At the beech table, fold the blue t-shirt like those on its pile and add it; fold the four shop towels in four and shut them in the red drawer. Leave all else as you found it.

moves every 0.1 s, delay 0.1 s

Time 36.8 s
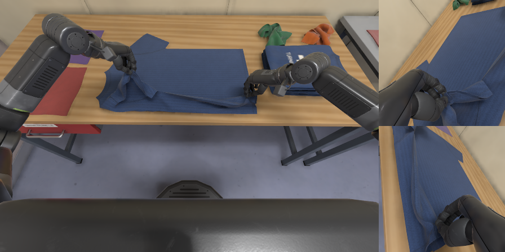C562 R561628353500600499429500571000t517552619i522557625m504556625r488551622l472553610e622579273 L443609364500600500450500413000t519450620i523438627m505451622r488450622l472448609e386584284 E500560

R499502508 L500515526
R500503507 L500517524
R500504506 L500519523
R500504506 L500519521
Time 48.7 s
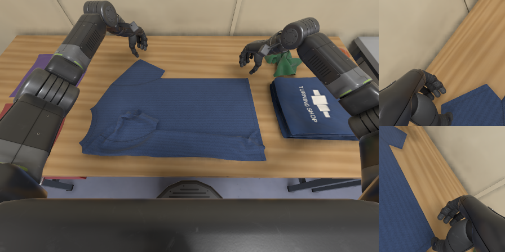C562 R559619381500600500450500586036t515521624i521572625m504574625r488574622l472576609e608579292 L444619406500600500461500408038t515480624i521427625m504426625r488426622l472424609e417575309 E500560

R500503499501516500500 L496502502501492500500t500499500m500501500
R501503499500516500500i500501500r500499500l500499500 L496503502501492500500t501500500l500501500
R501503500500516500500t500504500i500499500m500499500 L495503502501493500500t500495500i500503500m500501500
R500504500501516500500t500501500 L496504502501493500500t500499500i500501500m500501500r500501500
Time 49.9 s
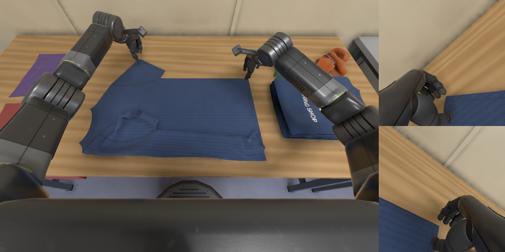C562 R561627381500600502516498599033t515523624i521571625m504571625r488571622l472574609e604586291 L439627411500600503492503400033t515478624i521429625m504429625r488429622l472426609e419578309 E500560

R502510500500514500500t500503500i500499500 L495510502501494500500
R502511499500511500500t500507499i500497500m500498500 L496510502501495500500
R501515499t500499500i500500501m500500501 L496514502
R501519499m500501500 L498518501500499500500
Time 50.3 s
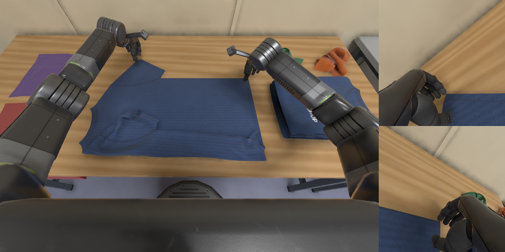C562 R562632381501600502533498594026t515528624i521569625m504570625r488571622l472573609e600588292 L437632412500600504500504400033t515478624i521429625m504429625r488429622l473427609e421579309 E500560

R501516499m500501500 L499515501
R500510499 L499510500
R500504499
hold
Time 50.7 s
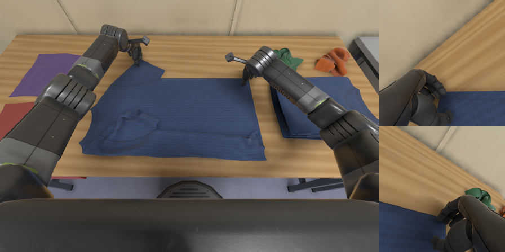C562 R562638381501600502533498594032t515524624i521571626m504571625r488571622l472573609e599591291 L437638413500600503500503400033t515478624i521429625m504429625r488429622l473427609e425580310 E500560

hold
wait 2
R500499499 L500500499
R500500499 L500501499
R500502499 L500501499
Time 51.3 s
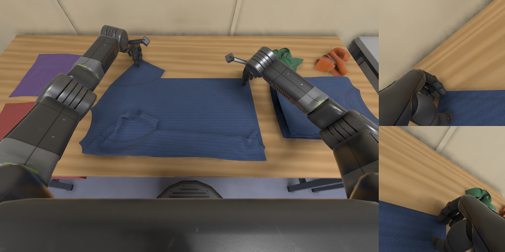C562 R562638381501600502533498594032t515524624i521571626m504571625r488571622l472573609e599591291 L437638413500600503500503400033t515478624i521429625m504429625r488429622l473427609e425580310 E500560

R500503500 L500502498
R499503500 L500502498
R499502499 L500503499
R500502499 L500502499
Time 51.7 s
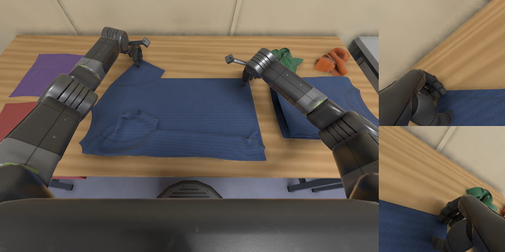C562 R562639381501600502533498594032t515524624i521571626m504571625r488571622l472573609e599591291 L437639413500600504500504400033t515478624i521429625m504429625r488429622l473427609e426580310 E500560

R500502499 L500502499t500499500
R500503499 L500503498
R500504499
Rt499499501
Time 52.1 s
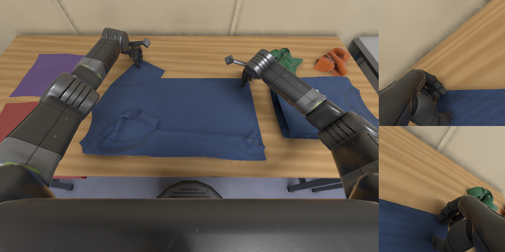C562 R562640382501600503533497594032t515524624i521571626m504571625r488571622l472573609e598592292 L437640413500600504500504400033t515478624i521430625m504429625r488429622l473427609e427580311 E500560

L499503499
hold
hold
Rt500501500i500498499m500498500r500498500l500498500 Lt500497500i500502500m500502500r500502500l500502500
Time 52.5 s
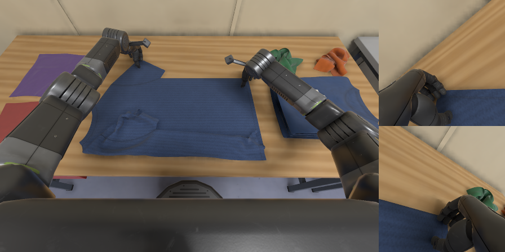C562 R562640382500600503533497594032t515524624i521570626m504570625r488571622l472573609e598592292 L437640413500600504500504400033t515477624i521430625m504429625r488429622l473427609e428579311 E500560

R500503498t501505499i500495499m500499500r500493500l500493500 L499503498t501492498i500504499r500506500l500506500
R500503497t501511497i500493498m500497499 Lt502481496i500510498m500505499
R500503497t502520494i500489497m500496498 L499503497t503470489i499516495m500508497r500505500l500505500
R500502497t503528490i499486496m500493498 L500503497t504467486i499518494m500510496
R499502496t504532485i499483494m500491497r500499500l501498500 L500502496i499514495m500509497r500504500l500504500
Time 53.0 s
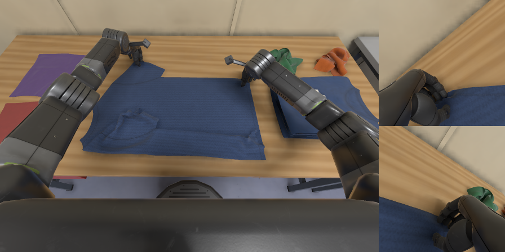C562 R562640382500600502533498594017t516533622i521563624m504568624r488564622l472567609e598592292 L437640413500600503501503400009t516461620i521439623m504434624r488435622l473433609e427580310 E500560

Rt503524488i499486495m501491498r500497500l501497500 Lt502484492m500506499r500504500l500504500
R499501496t503519491i499485495m501493499r500496500l500496500 L499501496t502485493r500504500l500504500
R499502497i499483494m500495499r500496500l500496500 L499502496i500514496m500503500r500504500l500504500
R500503497t503514493m500495499r500496500l500496500 L499503496t503486494m500503500
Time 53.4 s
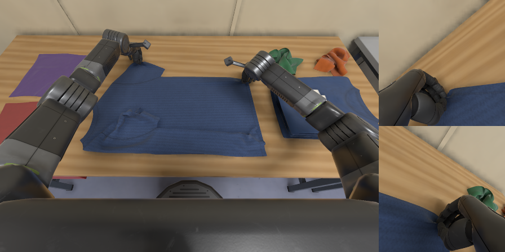C562 R561640381501600503533497594000t516550617i520560624m505559622r488562622l473564609e599592291 L437640412500600504500504400000t516452618i520441623m504442622r488439622l473437609e425581309 E500560

R500504496t503513494i500483494m500495499r500496500l500496500 L499504496t503485492i500516495m500504499r500503500l500503500
R500504496t503512494m500495499r500496500 L499504495t503484492m500505499r500503500l500503500
R500504496t503516492i501481493m500493498l500497500 Lt503481490i499518493m500506498r500503500
R499504496i500480492r500498500 L499505495t503479489i498519493l500502500
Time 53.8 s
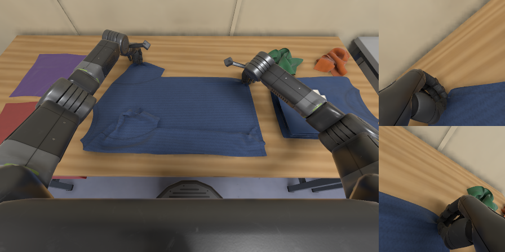C562 R561640380501600503533496594000t516551618i520559625m504558623r488557622l472559609e599592291 L437640412500600505500505400000t516452619i521442624m504444622r488443622l472441609e424582309 E500560

R499504495t503519489i499479491m501493497r500498500l500498500 L500505495t504478487i498520492m501506498r500502500l500502500
Rt504521487i499476490m501492497r500498500l500498500 L499505495t504476486i499522491m501507498r500502500l500502500
R500504496t506522487 L498505495l500502500
Rr500499500 Lt505475485i501523490m501508497r500502500
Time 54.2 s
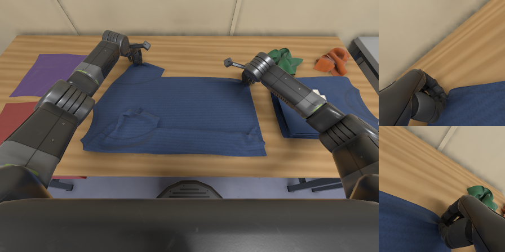C562 R561640380501600504533497594000t514551618i516559625m504556623r488554622l472556609e599593290 L437640411500600505500505400000t515451619i519442625m504446623r488446622l472444609e423583308 E500560

R499504497t506524486i503475489m501491496r500498500l500498500 L498505496l500502500
Li501524490
R499503497t506524485i502474489 L499504497t505474484m500508496r500501500
Rr500499500 Lt504474484
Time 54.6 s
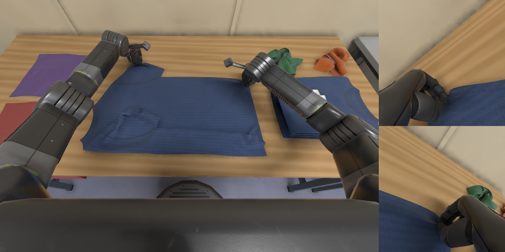C562 R561640379501600503534496594000t515551619i518559626m504556624r488552622l472554609e599593290 L437640411500600505500505400000t516451619i520442625m505446624r488447622l472446609e422583308 E500560

Ri500473488m501490495l500499500 Li499524489m500508496r500501500l500501500
Rt505523485m500489495r500498500 Lt504473483r500502500
Rm500489495l500499500 Li499525489
hold
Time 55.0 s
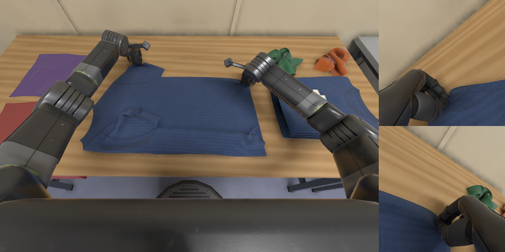C562 R561640379501600503534497594000t516552618i522555625m504556624r488551622l472553609e600593290 L437640411500600505500505400000t516451620i521442625m504448623r488449622l472447609e422583308 E500560

Rt506522486l501499500 Ll500501500
Ri497479490 L499505497m501508497
Lt504472483
Rl500499500
Rr500499500 Lt504471482i499525488m500508496r500501500
Ri497478489 Li499526488l500501500
Rt506522485
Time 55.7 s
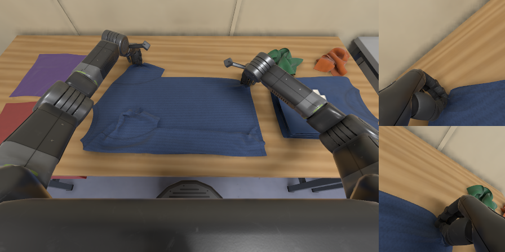C562 R561640379501600503533497594000t514555618i522553625m503553623r488549622l472551609e599593290 L437640411500600505500505400000t516451620i521442626m505448624r488450622l472448609e422583308 E500560

Rm501491496
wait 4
Rm502492496l500499500
hold
hold
hold
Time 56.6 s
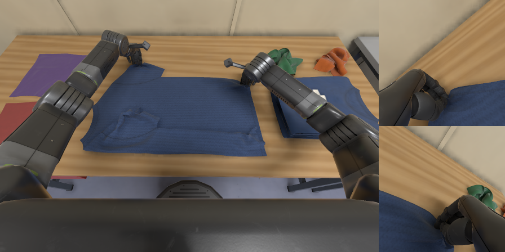C562 R561640379501600503533497594000t514556617i522550624m503552624r488549622l472550609e599593290 L437640411500600505500505400000t516451621i521443626m505448624r488451622l472449609e422583308 E500560

Rt506521486
R499501499 L499504497
R499498499 L499500497
R499497498 L499499497
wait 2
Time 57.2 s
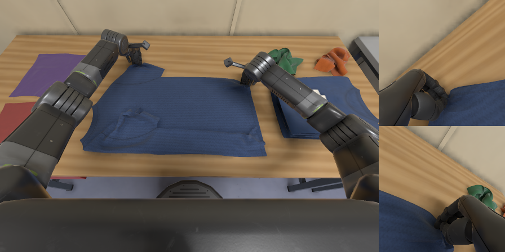C562 R561640378501600502533497594000t514557617i522550624m503553624r488549622l472550609e600592290 L437640410500600504500504400000t516451621i521443626m505448624r488451622l472449609e421583307 E500560

L500498498
L500498499
hold
hold
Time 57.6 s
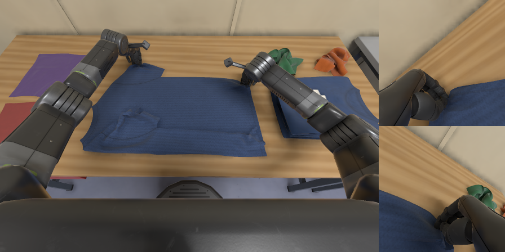C562 R561640378501600502533497594000t514557617i522550624m503553624r488549622l472550609e600592290 L437639410500600503500503400000t516451621i521443626m505448624r488451622l472449609e421583307 E500560

hold
R500497499 L500496499
R500494499 L500493498
R500491498 L500490498
R500490498 L500489497
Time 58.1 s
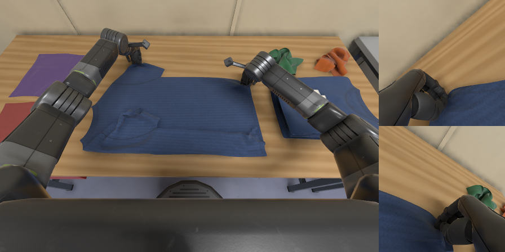C562 R561639378501600502533497594000t514557617i522550624m503553624r488549622l472550609e600592290 L437638410500600504500504400000t516451621i521443626m505448624r488451622l472449609e421583307 E500560

R500489498 L499489497m500508496
R500489498 L499489497
R500490498 L500491498
R500493499 L501492498
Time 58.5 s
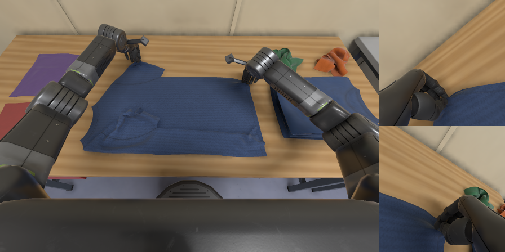C562 R561635378501600502533497594000t514557617i522550624m503553624r488549622l472550609e601591290 L437634409500600504501504400000t516451621i521443626m504450623r488451622l472449609e419583306 E500560

R500496499 L500495499
R500498499 Lr500501500
hold
Rt505514492i497485493m502493497r500502500l500503500
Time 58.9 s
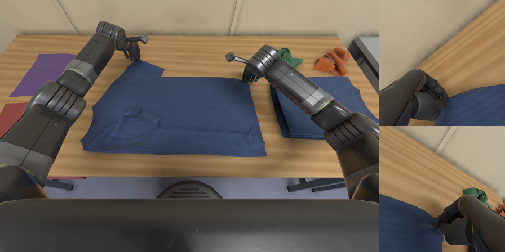C562 R561634377501600502533497594000t514557617i522550624m503553624r488549622l472550609e601591290 L437633409500600503500503400000t516451621i521443626m504450623r488451622l472449609e418582306 E500560

Rt503507496i498489496m502495498
Rt502500499i499494498m501497499l500502500
R500498499t500493502i498497500m500499499 L500497497
R500497498501500500500t499487504i499500501m500501500 L500494496501500500500
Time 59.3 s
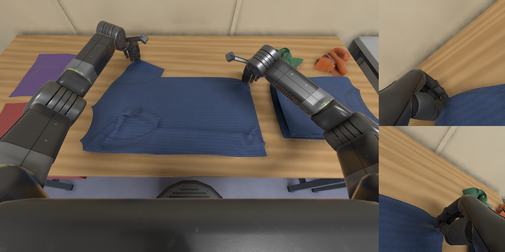C562 R561634377501600502533497594000t515555618i524551625m504553625r488551622l472553609e601591290 L437633409500600503500503400000t516451621i521443626m504450623r488452622l472449609e418582306 E500560

R499495497502499500500i499500500 L499489493502500500500
R499494496502498499500t499490503i500500499 L500484491
R499492495503497499500t498490503 L500478487503500499500
R500491494504497499500t498491502m500502501 L500474484504500499500
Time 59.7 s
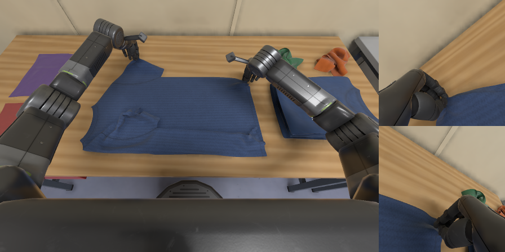C562 R561632377501600505532495595000t514551618i523551626m504552624r488551622l472553609e602590289 L437628406500600506500506400000t516451621i521443626m504450623r488452622l472449609e414583304 E500560

R500490493505497499500i501502500 L499473480504500500500
R500490492505497498500t498491502 L500473478504500500500
R500492492504496498500 L500476477504500500500
R500493491504496499500t497492502i501503501 L500479476504500500500
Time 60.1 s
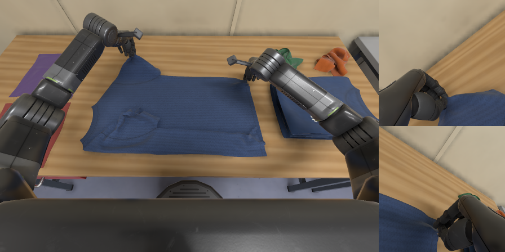C562 R561628375503599511527488595000t514549617i524550626m504551624r488551622l472553609e605590287 L437617399500599512500512401000t516451621i521443626m504450623r488452622l472449609e405585299 E500560

R500494491504497499500t497482503i501504501m500501502 L500481475504500500500
R500494491504498499500t497485503m500500502 L499482473503500500500e479499484
R500494490503498499500 L499483471503500499500e479498484
R500495490503497499500t501497502i500502501 L500484470503500499500
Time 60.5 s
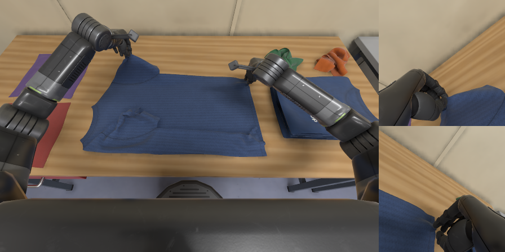C562 R561627372504599516523483596002t511535620i524551626m504552626r488551622l472553609e609590283 L437611390500599517501517401000t516451621i521443626m504450623r488452622l472449609e397586292 E500560

R500495489503497499500i499502501 L500486469503500500500
R499496488504497500500t502500502i499501500 L500487468503500500500
R500496488504498500500 L500489467503500500500
R501497489503498499500t502501502i499500500 L500490467503500500500
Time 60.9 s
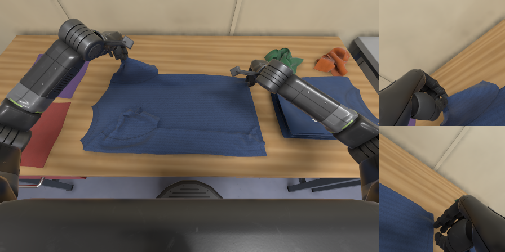C562 R561625368504597522519478596003t513532622i523550626m504551626r488551622l472553609e612589280 L437605377500597522501522403000t516451621i521443626m504450623r488452622l472449609e389586285 E500560

R500498490502498499500t501502501 L500493471502501500500
R500498492502498500500t501503501 L500495477502501500500
R500499494t501504500i500501500 L500497484501500500500
R500499496501500500500t501504501i499500500 L500498489
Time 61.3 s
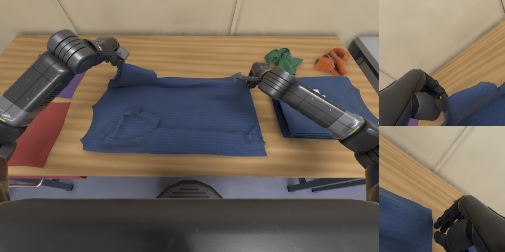C562 R561624364504597525516475595002t514534624i522551626m504551626r488551622l472553609e615589277 L437602366500597526500526403000t516451621i521443626m504450623r488452622l472449609e383585278 E500560

Rt501504501 L500498494
Rt501504500
Rt501506500
Rt501507498i500496499m500498499 L500499500
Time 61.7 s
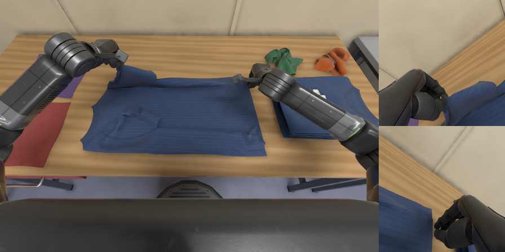C562 R561624364504597526517474595000t515539624i521551626m504551626r488551622l472553609e615589276 L437602364500597526500526403000t516451621i521443626m504450623r488452622l472449609e382585276 E500560

Rt503522490i499487494m501494496
Rt503522490
Rt503520491
Rt502509497i498492497m500498499 L501499499
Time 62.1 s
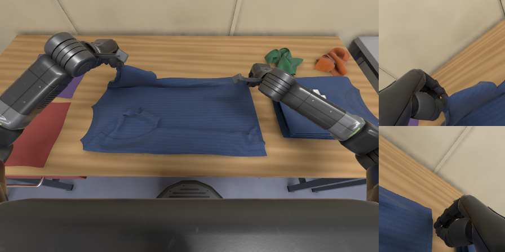C562 R561624364504597525517474595000t515545623i522551625m505549624r488551622l472553609e615589276 L437602364500597526500526403000t516451621i521443626m504450623r488452622l472449609e382585276 E500560

Rt500499500i499498500m499500501
Rt500499500
Ri500498499
Rt500501499
hold
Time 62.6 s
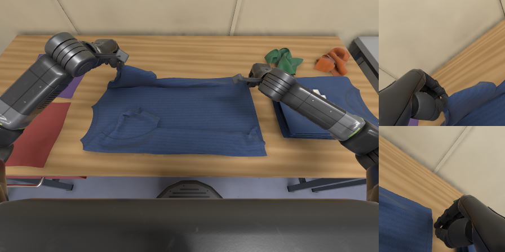C562 R561624364504597526517474595000t514541623i522551626m504549625r488551622l472553609e615589276 L437602364500597526500526403000t516451621i521443626m504450623r488452622l472449609e382585276 E500560

hold
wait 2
Ri500498500
hold
Ri499497499
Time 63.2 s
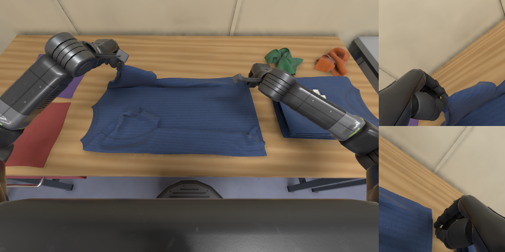C562 R561624364504597525517474595000t515541623i522551626m504549625r488551622l472553609e615589276 L437602364500597526500526403000t516451621i521443626m504450623r488452622l472449609e382585276 E500560

Rt501503500
Ri499497499
hold
hold
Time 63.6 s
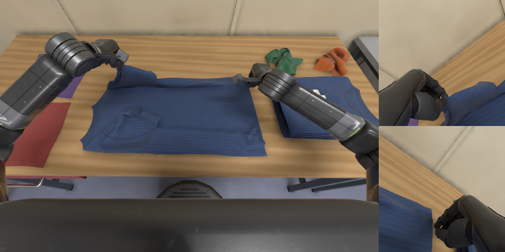C562 R561624364504597525517474595000t515542624i521551626m504549625r488551622l472553609e615589276 L437602364500597526500526403000t516451621i521443626m504450623r488452622l472449609e382585276 E500560

hold
R500499499500499500500
R499498500500497500500
R499498502499495500500t501501500i499499500m500502500r500501500l500502500e504493501
R499499503498493500500t501499500i500501499m500503500r500503500l500503500
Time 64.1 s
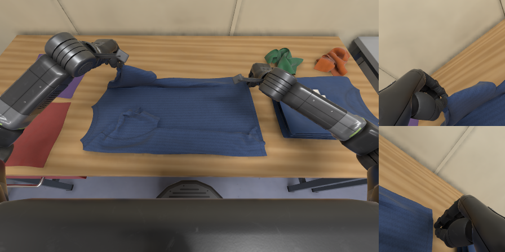C562 R561624364504597525514474596000t515542624i521551626m504549625r488551622l472553609e615589276 L437602364500597526500526403000t516451621i521443626m504450623r488452622l472449609e382585276 E500560

R499499505498490499500t500493501i500509501m500509501r500508500l500506500 L500499500
R498499506497487499500t501498500i500506501m500504500r500503500l500503500
R499499508496485499500t501494500i500508500m500507500r500506500l500507500
R499500508496484499500t501500500i500504500m500500499r500500499l500501500
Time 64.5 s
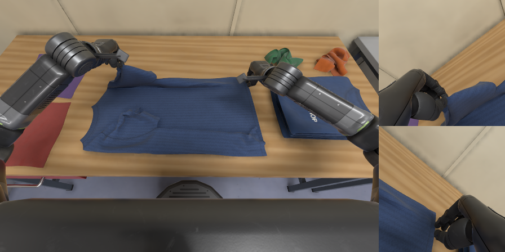C562 R560624366502597523502477597002t515537624i521553626m504556626r488557622l472558609e617586277 L437602365500597526500526403000t516451621i521443626m504450623r488452622l472449609e382585276 E500560

R498500509496484499500t500495500i500510500m500506500r500506500l500506500
R498500509496484500500t500499500i500503499m500501500r500502500l500501500
R498500509496484500500t500493500i500506499m500507500r500507500l500507500
R498500509497483499500t500498500i500500499m500501500r500501500l500501500
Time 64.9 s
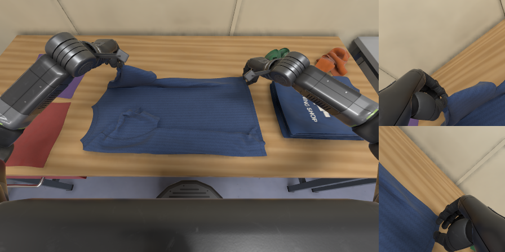C562 R559625370499599516480484597011t515534624i521561626m504560625r488561622l472562609e617582279 L437602365500597526500526403000t516451621i521443626m504450623r488452622l472449609e382585276 E500560

R498500509497483499500t500493500i500506500m500507500r500506500l500506500
R498501509496484499500t500498500i500502500m500502500r500502500l500502500
R498501509496484499500t500493500i500508500m500507500r500507500l500507500
R498502509496483499500t500498500i500502500m500502500r500502500l500502500
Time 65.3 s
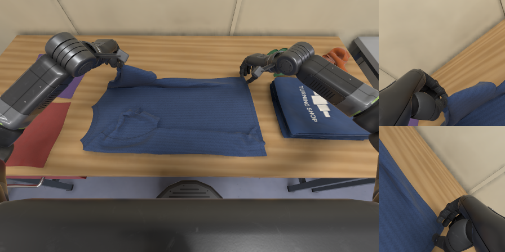C562 R558625374497599510455490589021t515529624i521565625m504565625r488566622l472567609e616578283 L437602365500597526500526403000t516451621i521443626m504450623r488452622l472449609e382585276 E500560

R498504510497483499500t500493500i500507500m500507500r500507500l500507500
R498508509497484498500t500492500i500507500m500507500r500508500l500508500
R497514509497485498500t500493500r500507500
R498518508497486498500
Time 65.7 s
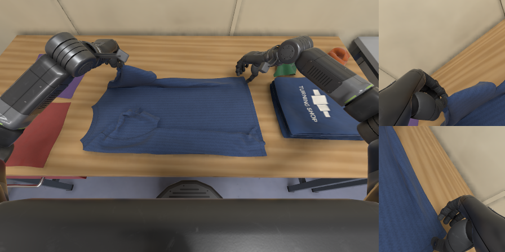C562 R557628378497600504436495577037t515521624i521573625m504573625r488574622l472576609e611578289 L437602365500597526500526403000t516451621i521443626m504450623r488452622l472449609e382585276 E500560

R499518506498488498500
R499515504499491498500
R499511503500494498500
R499506502500496499500
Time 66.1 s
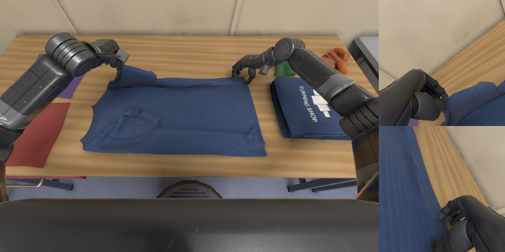C562 R557636380499600500425499566041t515519624i521575625m504575625r488576622l472578609e605580294 L437602364500597526500526403000t516451621i521443626m504450623r488452622l472449609e382585276 E500560

hold
hold
R501499499500500500500
hold
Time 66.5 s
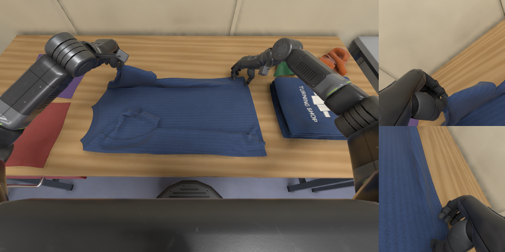C562 R557637381500600500423500564041t515519624i521575625m504575625r488576622l472578609e603581295 L437602364500597526500526403000t516451621i521443626m504450623r488452622l472449609e382585276 E500560

hold
R500500499
R500501499
R500502499
R500502499
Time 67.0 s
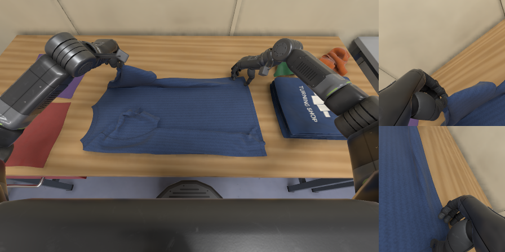C562 R557637381500600500423500564041t515519624i521575625m504575625r488576622l472578609e603581295 L437602364500597526500526403000t516451621i521443626m504450623r488452622l472449609e382585276 E500560

R500503499
R500503499
R500502499
R500502499
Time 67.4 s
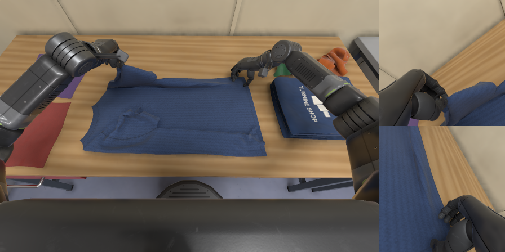C562 R557639381500600500423500564041t515519624i521575625m504575625r488576622l472578609e603582295 L437602365500597526500526403000t516451621i521443626m504450623r488452622l472449609e382585276 E500560

R500503499
R500503499
R500503499
R500504499m501501500
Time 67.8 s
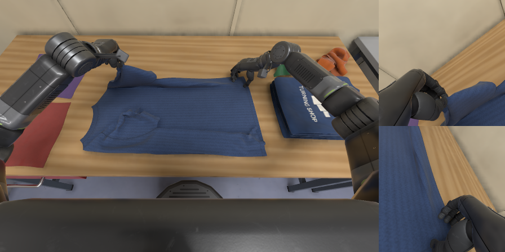C562 R557640381500600500423500564041t515518624i521575625m504575625r488576622l472578609e602582295 L437602365500597526500526403000t516451621i521443626m504450623r488452622l472449609e382585276 E500560

Ri500501500
hold
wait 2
Rt500503500i500499500r500496500l501496500
R500503499t501512498i500495499m500498499r500494500l501494500
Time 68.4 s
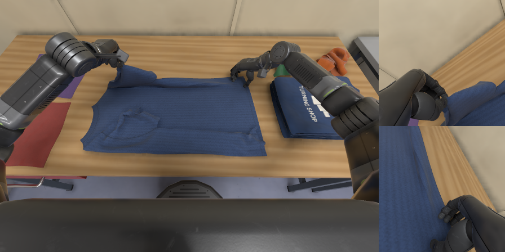C562 R557640381500600500423500564042t515518624i521575625m504575625r488576622l472578609e602582296 L437602365500597526500526403000t516451621i521443626m504450623r488452622l472449609e382585277 E500560

Rt501520496i500490498m500495499
Rt502521495i500489498m500494499r500497500l500497500
Rt501515496i500491498m500494499r500497500l500497500
R500502498t500506499i500494499m500496500r500496500l500496500
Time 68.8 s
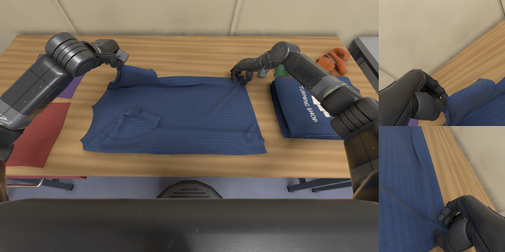C562 R557640381500600500423500564016t517537620i521566624m504570624r488570622l473572609e602582295 L437602365500597526500526403000t516451621i521443626m504450623r488452622l472449609e382585276 E500560

R500502498t499498502i500497501r500495500l500495500
Rt499494503i500500501m500500501r500496500l500496500
R501503498t499494502m500500501r500496500l500496500
R501504498t499495502i500501501m500499501r500497500l500496500
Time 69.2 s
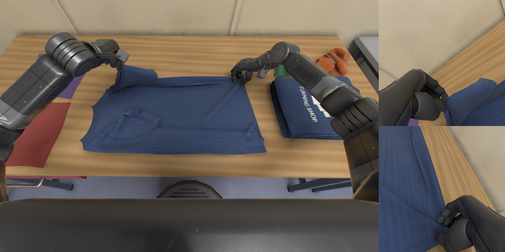C562 R556640381499600501423499564013t516537622i521563624m504566624r488565622l473567609e602583295 L437602365500597526500526403000t516451621i521443626m504450623r488452622l472449609e382585276 E500560

Rt500495502i500501501
Rt500494502i500502501m500500501
R501504498i500503501l500501500
Rt499493501i500504501m500502501r500503500l500504500
R501504498t499491502i500505501m500503501r500506500l500507500
